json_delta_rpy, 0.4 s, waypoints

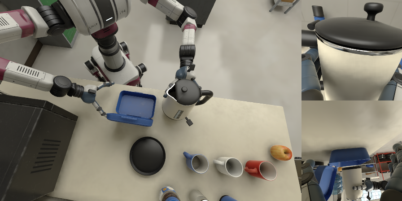R 485 -228 928, 42 58 -70, -77 63 6, 126, tips 0 -90 135, 23 89 137, 0 89 137, -23 89 137. L 743 50 1056, 71 -69 -15, -70 -72 0, 126, tips 0 84 139, 23 -58 147, 0 -60 146, -23 -63 146. Camera 822 -221 1633, -26 23 -94, 60 80 3

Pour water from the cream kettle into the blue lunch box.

{"right": {"position": {"x": 0.0, "y": 0.7, "z": -0.6}, "rotation": {"roll": 0.2, "pitch": -0.6, "yaw": -0.4}, "thumb": {"thumb_x": 0.0, "thumb_y": -0.5, "thumb_z": 0.2}, "index": {"index_x": 0.0, "index_y": 0.1, "index_z": -0.1}, "middle": {"middle_x": 0.0, "middle_y": -0.2, "middle_z": 0.5}, "ring": {"ring_x": 0.0, "ring_y": 0.2, "ring_z": 0.0}}, "left": {"position": {"x": -1.6, "y": 1.2, "z": 6.0}, "rotation": {"roll": -0.1, "pitch": -0.2, "yaw": 0.5}, "grip": 0.88, "thumb": {"thumb_x": 0.0, "thumb_y": -35.0, "thumb_z": 12.0}, "index": {"index_x": 0.0, "index_y": 26.1, "index_z": 0.0}, "middle": {"middle_x": 0.0, "middle_y": 29.1, "middle_z": 0.2}, "ring": {"ring_x": 0.0, "ring_y": 30.9, "ring_z": 0.1}}}
